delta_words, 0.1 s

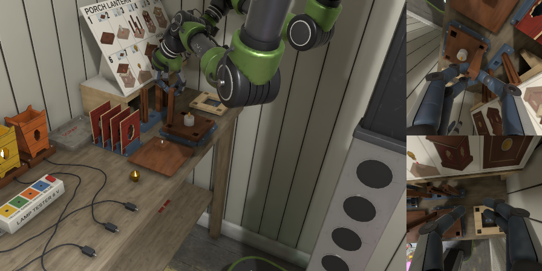R -14 438 1220, -38 91 18, 44 0 90, 32, tips 0 -25 145, 12 24 147, -12 24 147. L -72 489 1007, 11 95 28, -99 8 10, 0, tips 0 11 144, 12 -15 147, -12 1 142. Base. Camera 668, 3 55 84, 100 -6 0

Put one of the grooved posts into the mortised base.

R right 0 open 1t500500500i500500500m500500500 L left 2 down 4 away 1 tipnear 1 tipleft 1 close 1t500485493i500524488m500501499 B500500500
